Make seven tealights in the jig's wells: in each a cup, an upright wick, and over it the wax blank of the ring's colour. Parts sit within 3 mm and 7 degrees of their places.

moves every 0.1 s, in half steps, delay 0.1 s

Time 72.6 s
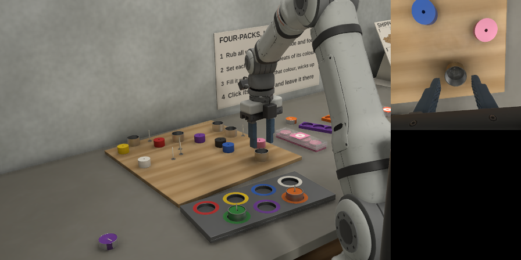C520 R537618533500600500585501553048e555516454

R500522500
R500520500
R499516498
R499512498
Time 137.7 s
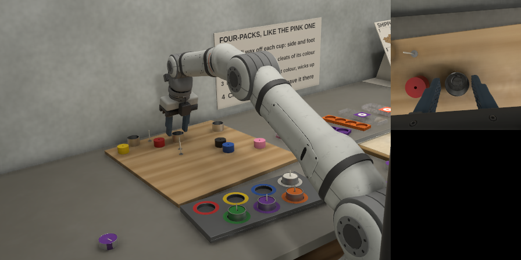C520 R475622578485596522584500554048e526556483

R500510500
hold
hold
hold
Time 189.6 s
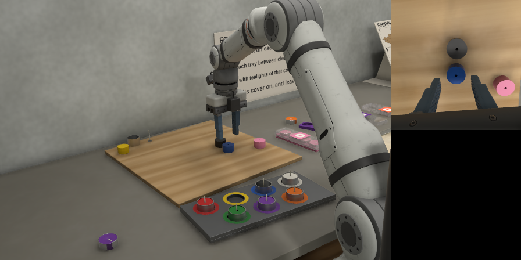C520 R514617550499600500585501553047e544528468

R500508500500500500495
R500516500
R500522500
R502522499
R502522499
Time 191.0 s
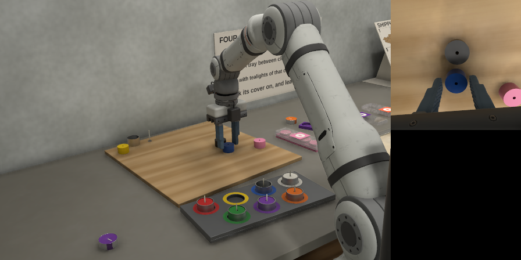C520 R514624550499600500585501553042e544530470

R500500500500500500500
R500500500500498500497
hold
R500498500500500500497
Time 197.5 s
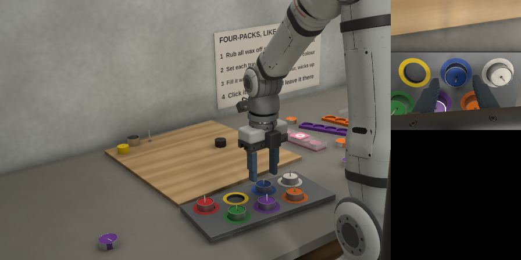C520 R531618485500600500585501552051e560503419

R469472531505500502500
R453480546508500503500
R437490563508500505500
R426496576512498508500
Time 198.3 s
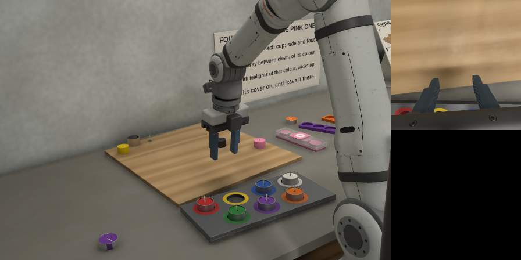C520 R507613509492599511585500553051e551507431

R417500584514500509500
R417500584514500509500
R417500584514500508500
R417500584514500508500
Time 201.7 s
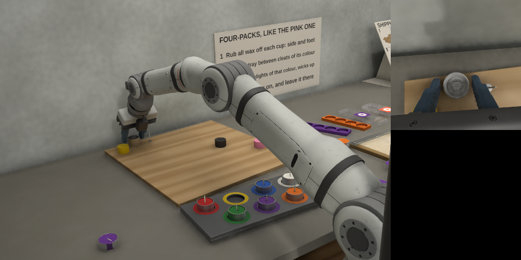C520 R440624575472585545585501553048e512559476

hold
R500498500500500500497
R500498500500500500496
hold
hold
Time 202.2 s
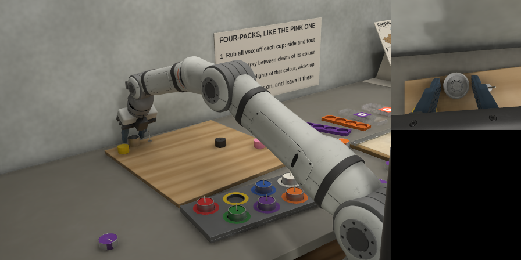C520 R440623575472585545585501553044e512559476

R500500500500500500497
hold
R500500500500500500497
hold
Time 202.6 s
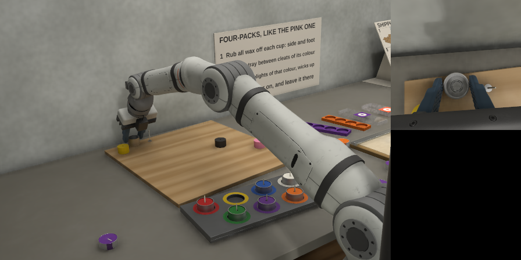C520 R440624575472585545585501553038e512559476

hold
R502494499
R502486499
R502474499
R499466498
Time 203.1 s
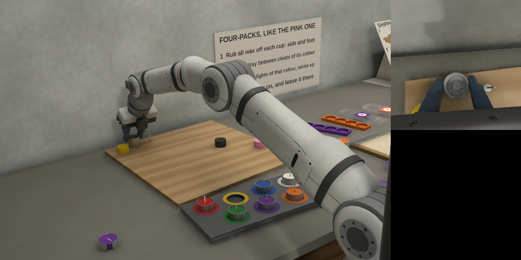C520 R440622575472585545585501553038e513559476

R502460495
R507458491500502500500
R518458476500506500500
R530460461500510500500
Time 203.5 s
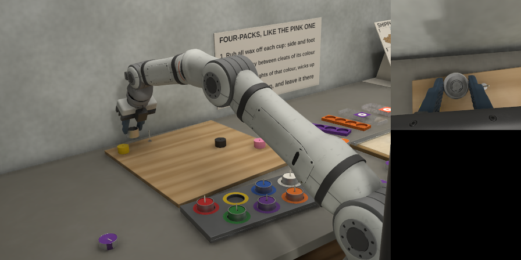C520 R441615574472585545585501552038e513556474

R545468440500514500500
R556480424498520501500
R563490413497522499500
R566494410499522498500
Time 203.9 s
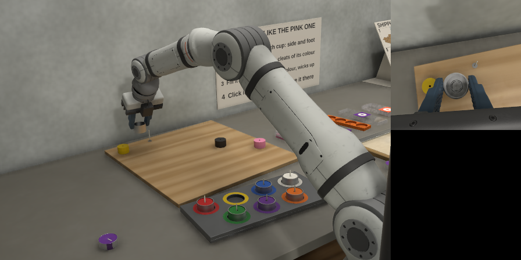C520 R450609563476585547590501543038e519538464

R568500409499522498500
R570500409499524498500
R568500409499524498500
R568500409500524500500
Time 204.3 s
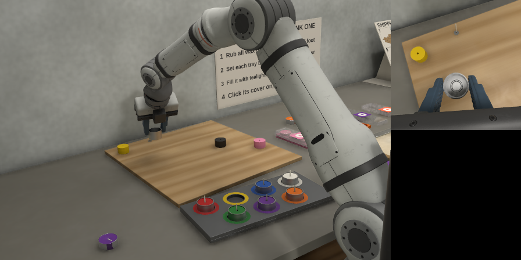C520 R464608545485585551596500528038e528522450

R568500409498524501500
R568500409497524499500
R567500412499522498500
R569502411499522498500
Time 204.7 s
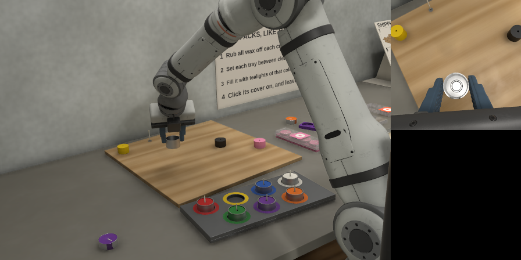C520 R480608524494585553600501510038e538510433

R568500409499524498500
R568500409497524499500
R566500410498524501500
R569502411499524498500
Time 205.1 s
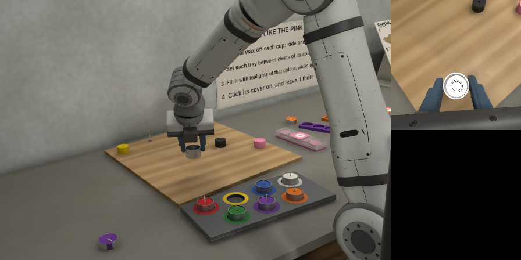C520 R492608507502585553600500495038e545506424

R567508412499524498500
R566514415499524498500
R560518421498520501500
R551522433498518501500
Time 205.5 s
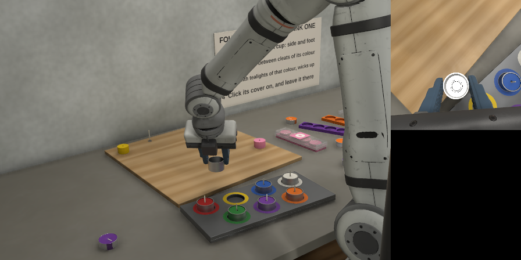C520 R506610489511585552598500479038e555502413

R537526451499514498500
R523528470499508498500
R509526486
R504522494498502501500
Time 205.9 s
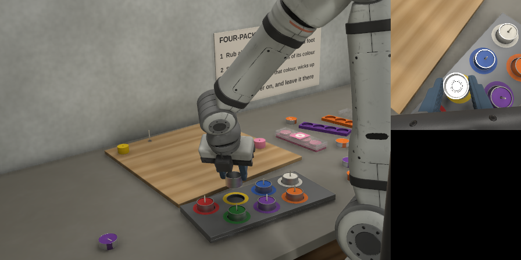C520 R515615479516585551595500470038e559502409

R499518498
R500512500
hold
hold
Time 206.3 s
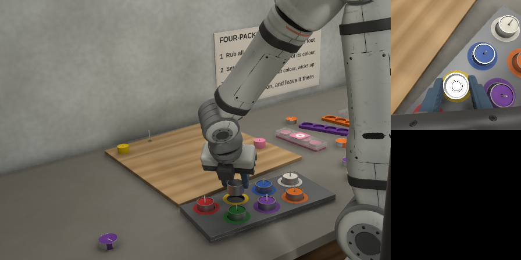C520 R515619478516585550595500469038e557502410

R500500500
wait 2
R500506500
R500512500
R498516501
R500518500
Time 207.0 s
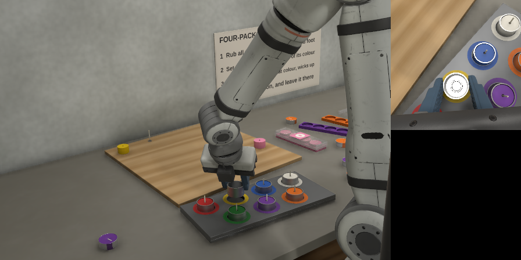C520 R515620478516585550595500469038e556502411

R500518500
R500514500
R500510500
R500508500
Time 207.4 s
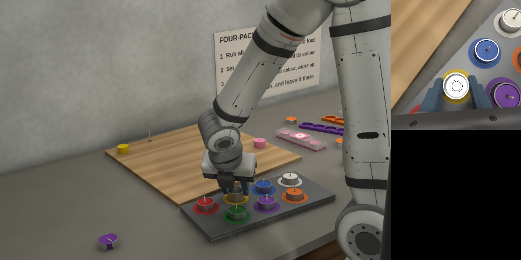C520 R515624478516585550595500469038e553503414

hold
hold
hold
R500500500500500500510
hold
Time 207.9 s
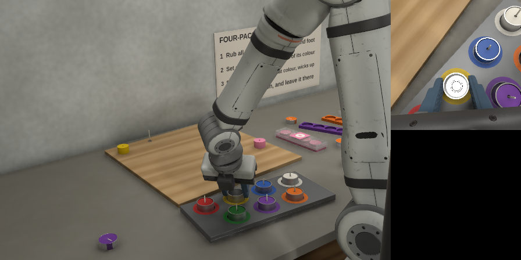C520 R515625478516585550595500469038e552503414

hold
hold
hold
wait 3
R500494500
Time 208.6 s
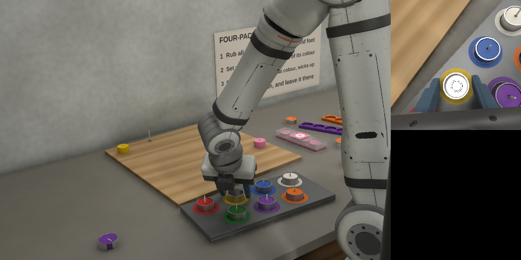C520 R515625478516585550595500469048e552503414

R500486500
R500476500
R499468503
R497464508
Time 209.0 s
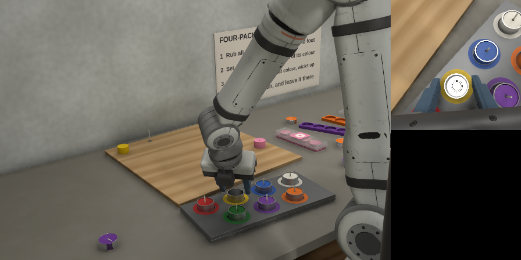C520 R515622478516585550595500469048e554503412

R491464516500498500500
R481468533500494500500
R469472553500492500500
R457482572500490500500
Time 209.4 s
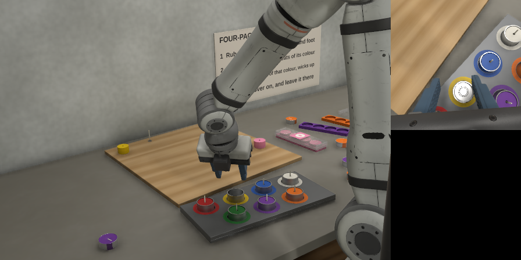C520 R511614485514585550596500472048e556502412

R450492586502488499500
R446498592502486499500
R444500595500486500500
R444500595500486500500
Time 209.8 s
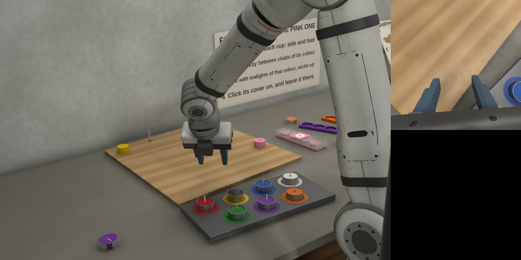C520 R501613500511585552598500480048e549504419

R445500596502486499500
R444500595503486501500
R444500595501486502500
R444498595500486500500
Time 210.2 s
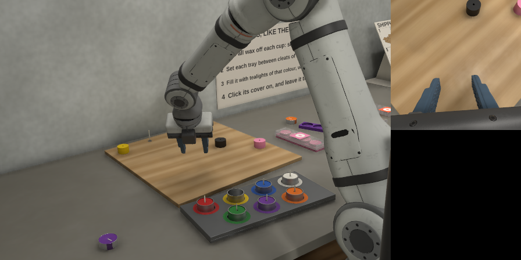C520 R488613522505585552600500491048e537511435

R444498595500486500500
R444500595503486501500
R444500595503484501500
R444500595500484500500
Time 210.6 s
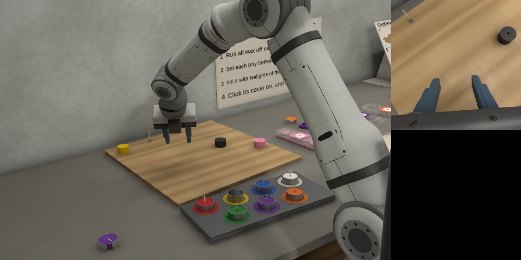C520 R477613542500585553600500501048e529520448

R444500595500486500500
R443500595501486502500
R444500595503486501500
R446500594503486501500
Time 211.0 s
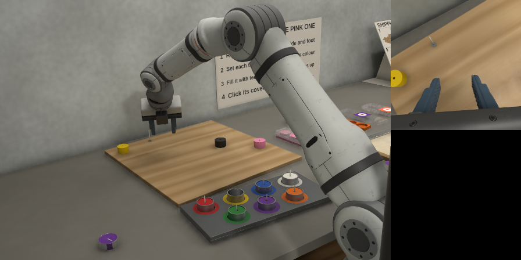C520 R466613559495585552600500510048e524530458

R447502589502488499500
R455506578500488500500
R464508561501490502500
R477506541
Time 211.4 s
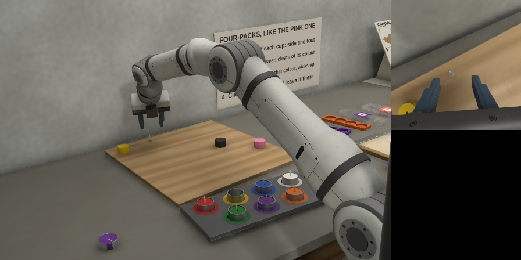C520 R456614576490586551598500519048e517548471

R485506523503496501500
R493506509
R497504503
R500502500
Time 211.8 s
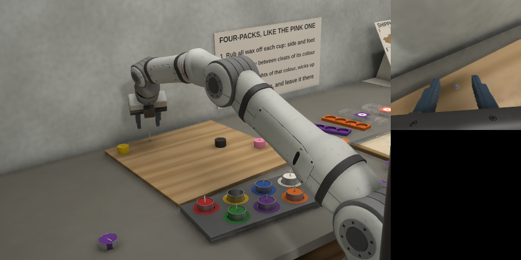C520 R453615581489585551598500521048e514557476

hold
hold
hold
R500504500500500500465
R500508500
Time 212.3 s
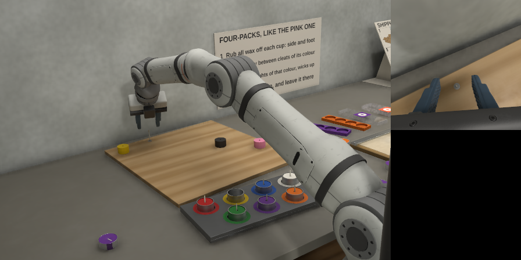C520 R453615581488585552598500521048e514557476

R500514500
R499514498
R499514498
R500512500
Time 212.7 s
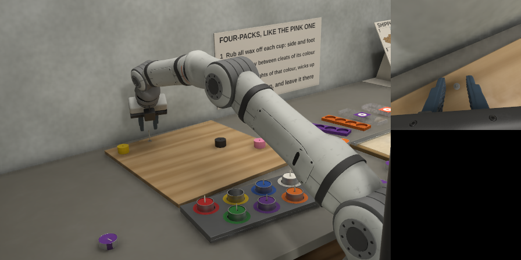C520 R453618581489585552598500521027e514557476

R502510499
R502506499
hold
R500500500
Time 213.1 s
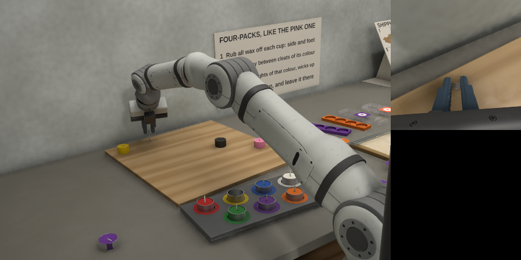C520 R453620581489585552598500521013e514558476

hold
hold
R500500500500502500497
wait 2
R500498500500498500497
